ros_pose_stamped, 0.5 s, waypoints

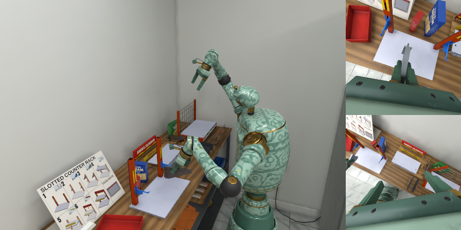R 416 -141 599, 49 0 -87, 39 -90 21, 110. L 501 297 206, 52 -7 -85, -14 -99 0, 11. Base. Camera 281 1393 900, 18 -93 -31, -98 -18 -3
right_pose: {position: {x: 0.4161, y: -0.1409, z: 0.5992}, orientation: {x: 0.943, y: 0.219, z: 0.244, w: 0.057}}
right_gripper: {position: 0.1100}
left_pose: {position: {x: 0.5011, y: 0.2966, z: 0.2060}, orientation: {x: 0.959, y: -0.066, z: 0.274, w: 0.017}}
left_gripper: {position: 0.0114}
base: {forward: 0.0000, left: 0.0000, turn_left: 0.000}

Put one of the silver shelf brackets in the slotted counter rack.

right_pose: {position: {x: 0.4161, y: -0.1414, z: 0.5991}, orientation: {x: 0.943, y: 0.219, z: 0.244, w: 0.056}}
left_pose: {position: {x: 0.5967, y: 0.3733, z: 0.2184}, orientation: {x: 0.955, y: -0.119, z: 0.271, w: 0.034}}
left_gripper: {position: 0.0002}
base: {forward: 0.0000, left: -0.0001, turn_left: 0.000}
